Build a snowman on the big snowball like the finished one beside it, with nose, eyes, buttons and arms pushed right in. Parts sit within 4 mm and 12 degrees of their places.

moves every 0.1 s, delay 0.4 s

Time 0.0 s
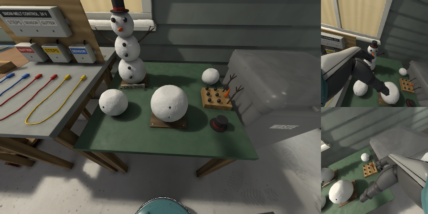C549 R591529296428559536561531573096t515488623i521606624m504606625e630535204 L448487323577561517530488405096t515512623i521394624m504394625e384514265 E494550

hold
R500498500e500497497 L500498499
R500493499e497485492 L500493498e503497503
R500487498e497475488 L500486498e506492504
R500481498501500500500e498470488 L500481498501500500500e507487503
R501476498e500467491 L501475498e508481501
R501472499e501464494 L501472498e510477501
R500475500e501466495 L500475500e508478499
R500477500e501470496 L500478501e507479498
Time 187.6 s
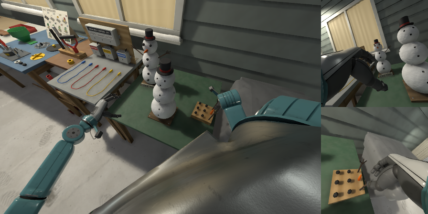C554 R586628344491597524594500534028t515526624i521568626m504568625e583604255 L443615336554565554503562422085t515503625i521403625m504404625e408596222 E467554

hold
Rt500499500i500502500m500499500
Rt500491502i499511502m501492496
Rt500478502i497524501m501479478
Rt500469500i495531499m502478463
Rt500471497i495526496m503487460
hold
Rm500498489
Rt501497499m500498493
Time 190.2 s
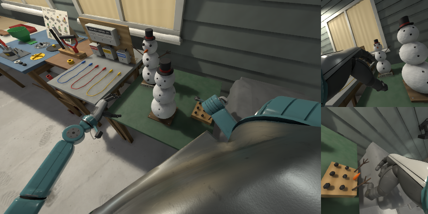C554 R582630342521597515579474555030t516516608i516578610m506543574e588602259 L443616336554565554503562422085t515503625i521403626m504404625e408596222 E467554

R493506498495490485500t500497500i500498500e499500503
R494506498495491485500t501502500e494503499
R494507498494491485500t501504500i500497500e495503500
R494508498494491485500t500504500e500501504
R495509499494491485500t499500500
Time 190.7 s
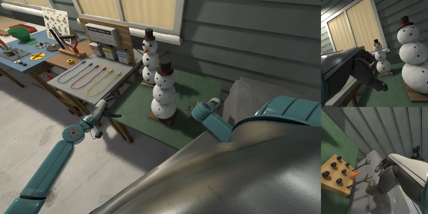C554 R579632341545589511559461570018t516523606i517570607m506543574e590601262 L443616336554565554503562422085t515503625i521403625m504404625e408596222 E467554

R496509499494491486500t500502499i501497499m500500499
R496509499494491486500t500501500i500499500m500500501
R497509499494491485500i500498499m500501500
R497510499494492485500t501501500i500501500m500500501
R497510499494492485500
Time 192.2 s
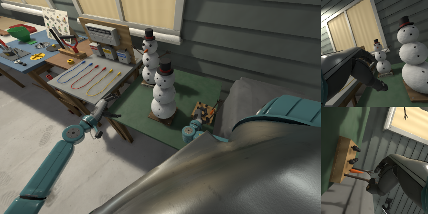C554 R575644340591533526484472595011t518528606i518565607m506543574e590601269 L443615336554565554503562422085t515503625i521403626m504404625e408596222 E467554

R513507505496494489500e507494508
R517505507498496493500e509492508
R513503505
R506501502499500499500
hold
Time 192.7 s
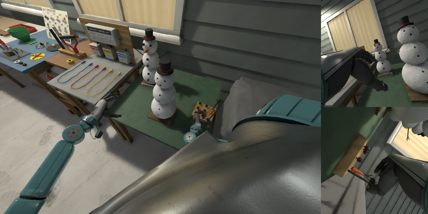C554 R576648341592510537464490593011t518528606i518565607m506543574e591601271 L443615336554565554503562422085t515503625i521403625m504404625e408596222 E467554

hold
R501500500
hold
R500500500
hold
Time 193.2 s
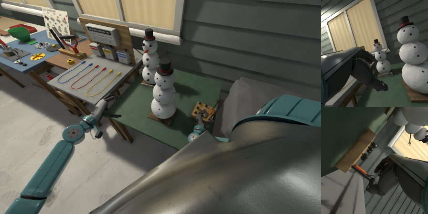C554 R581650343592505540460495592011t518528606i518565607m506543574e593599273 L443616336554565554503562422085t515503625i521403625m504404625e408597222 E467554

hold
R504500502
R509500505500499501500
R511501505t500502500i500498500m500500499
R509501504500500501500i500499500m500501500
R508501504i500499500m500500499
R507500503m500500501
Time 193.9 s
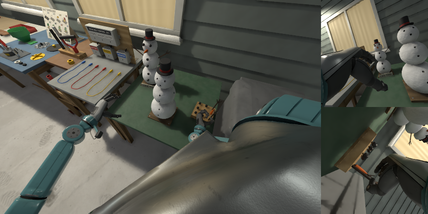C554 R582650343592505540460495592011t518528606i518565607m506543574e594598273 L443616336554565554503562422085t515503625i521403625m504404625e408597222 E467554

R504500502
hold
R500500500
Rt500502500i500498500
Rt500504501i500496501
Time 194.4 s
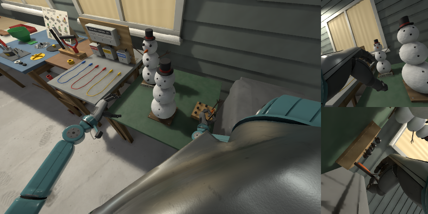C554 R587650346591506540460495591009t518530606i518564607m506543574e596597274 L443616336554565554503562422085t515503625i521403625m504404625e408597222 E467554

Ri500496500
Rt500503500i501495500
Rt500502500i501495500
Rt500502500i501495500
Rt500502500i500495500
Rt500502500i500495500
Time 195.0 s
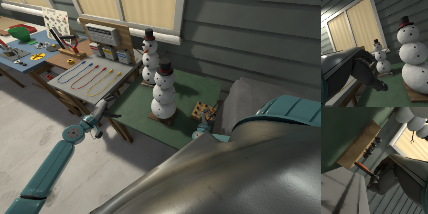C554 R587650346591506540460495591004t518533607i518561608m506543575e596596274 L443616336554565554503562422085t515503625i521403626m504404625e408597222 E467554

Rt500499500i500499500
Rt500500498i500499498m500500499
Rt501503497i501497497m500500497
Rt500504498i501495498
R500499500m500500497
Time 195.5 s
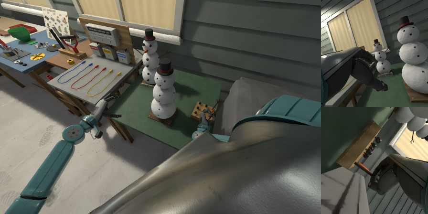C554 R587650346591506540460495591000t518536607i519554609m506543575e596596274 L443616336554565554503562422085t515503625i521403625m504404625e408597222 E467554

R500491500m500500497
R500483500t500505498m500500497
R500478500m500500497
R500479500
R500486500m500500497
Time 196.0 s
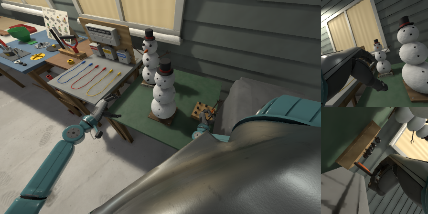C554 R587650346591506540460495591000t518535606i519553608m506543571e596596274 L443616336554565554503562422085t515503625i521403625m504404625e408597222 E467554

R500493500
R500498500500500500500m500500497
hold
Ri501496497m500501497
hold
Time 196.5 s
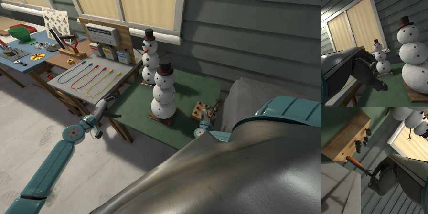C554 R587640346591507540460495591000t518535606i519553608m507544567e601592274 L443616336554565554503562422085t515503625i521403625m504404625e408597222 E467554

hold
R496491499499500499500
R490482498498499498500
R476481495496497495500
R462485493494496493500e491509504
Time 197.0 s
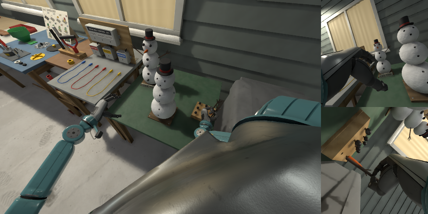C554 R587640346591507540460495591000t518535606i519554608m507544563e602592274 L443616336554565554503562422085t515503625i521403625m504404625e408597222 E467554

R452488491493495493500e483515504
R448489491493495493500e477519502
R446490490494495493500e472521500
R446490490494495494500e468521500
R446490491493495494500e466520501
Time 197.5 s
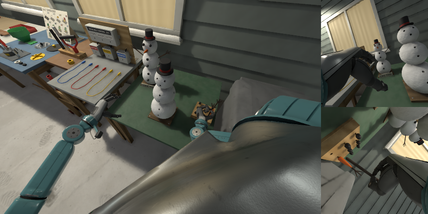C554 R575632343590503544456504590000t518535606i519554608m507544563e601592275 L443616336554565554503562422085t515503625i521403625m504404625e408596222 E467554

R447490492493495494500e463520499
R447490493493495494500e459520491
R447489494494495495500e457517490 L500500500
R447488495494495495500e456513497
R447487498493494494500e456510504
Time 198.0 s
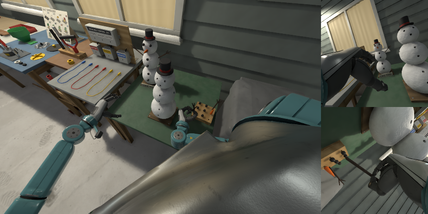C554 R549627339586499551450519584000t518535606i519554608m507544563e586603276 L443616336554565554503562422085t515503625i521403625m504404625e408597222 E467554

R447486502493495494500e456506513
R448485506493495495500e455502516
R450483512493495495500e454498516
R452482517493495495500
R454481522494496495500
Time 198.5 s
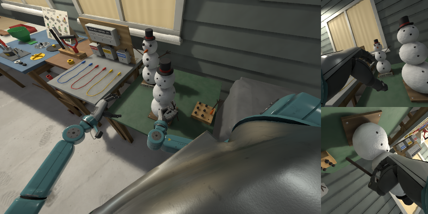C554 R517620337580497560445536575000t518535606i519554608m507544563e563611274 L444616336554565554503562422085t515503625i521403625m504404625e408596222 E467554

R457480526494496495500
R459479530494495495500
R461479532493495495500e465478535
R465479535493495495500e471473542
R469479540493494494500e475469542
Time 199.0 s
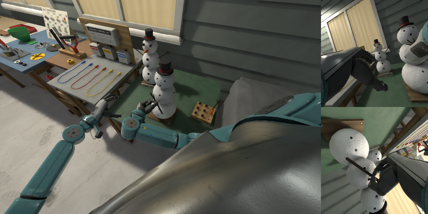C554 R491611345575497566444550566000t518535606i519554608m507544563e538610282 L444616336554565554503562422085t515503625i521403625m504404625e408597222 E467554

R474481543493493492500e479469534
R481483546494492489500
R491489544494492487500
R500495539494492487500
R509503525495494490500
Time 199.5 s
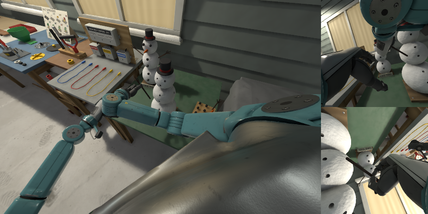C554 R472600364568497573445564554000t518536606i519554608m507544563e519597300 L444616336554565554503562422085t515503625i521403625m504404625e408597222 E467554

R515509510498497494500
R511508501
R505504499500499499500
R501501499
hold
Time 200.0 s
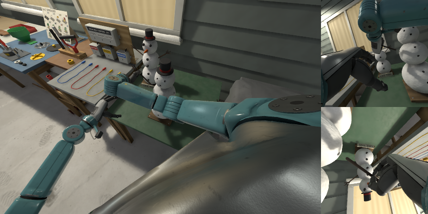C554 R470597383558492581454579541000t518536606i519554608m507544563e516587311 L444616336554565554503562422085t515503625i521403626m504404625e408597222 E467554

hold
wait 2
R501502499501499501500
R503504497502498502500
R504504496502498501500t501504498m500501500
R504504497
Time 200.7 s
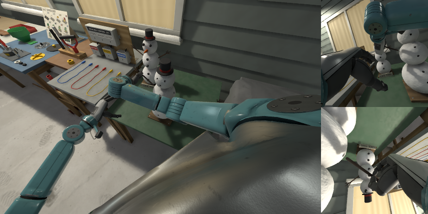C554 R472598383557491582455579541000t518536606i519554608m507544563e519589311 L444616336554565554503562422085t515503625i521403625m504404625e408597222 E467554

R505504498
R506505497
R509506496
R510507496
R510508496
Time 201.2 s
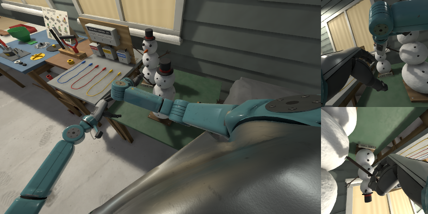C554 R473600382555490583453578541000t518535606i519553608m507545563e522591310 L443616336554565554503562422085t515503625i521403625m504404625e408597222 E467554

R510509496
R509509496499500498500
R506509497498500496500
R503505499
R501502500499500499500t501503499i500497498
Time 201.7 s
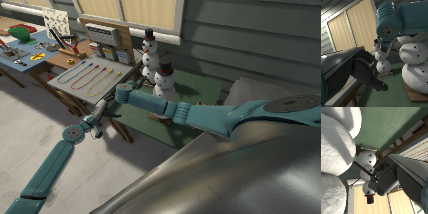C554 R478603380555490583453578541000t518535606i519553608m507545563e526594309 L444616336554565554503562422085t515503625i521403626m504404625e408597222 E467554

Rt500501499i500499499
Rt500499500i500501500
Rt500498500
Rt500497500i500502500
Rt500497500i500504500m500500501
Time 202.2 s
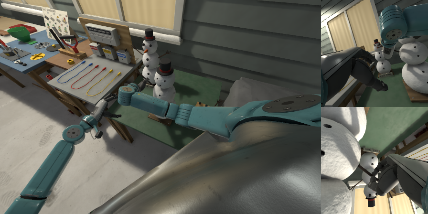C554 R480606379555490583456580539000t518535606i519553608m507545563e529596308 L444616336554565554503562422085t515503625i521403626m504404625e408597222 E467554

Rt500492500i499511500m500499505
Rt500494500m500500506
Rt500497500i499507500m500500506
Ri499502500m500500505
Rm500499505
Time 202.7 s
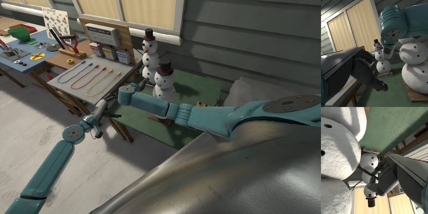C554 R480606379555490583456580539004t518532606i519557608m507545564e528596308 L444616336554565554503562422085t515503625i521403625m504404625e408597222 E467554

hold
hold
Rt500499501i500501502
Rt500494509i498509511
Rt500481517i497524517
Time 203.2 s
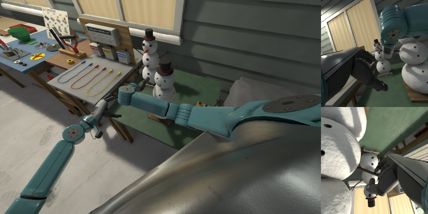C554 R480606379555490583456580539012t518528606i518565608m507544573e528596308 L443616336554565554503562422085t515503625i521403625m504404625e408597222 E467554

Rt499469516i498532513
Rt501468508i500526505
Rt499478501
Rt498490499i501508499
Rt497495499i500504499
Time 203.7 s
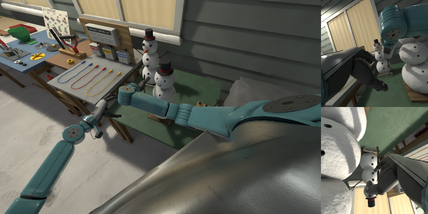C554 R480606379555490583456580539032t518517619i515583623m507544574e528596308 L443616336554565554503562422085t515503625i521403625m504404625e408597222 E467554

hold
hold
hold
hold
hold
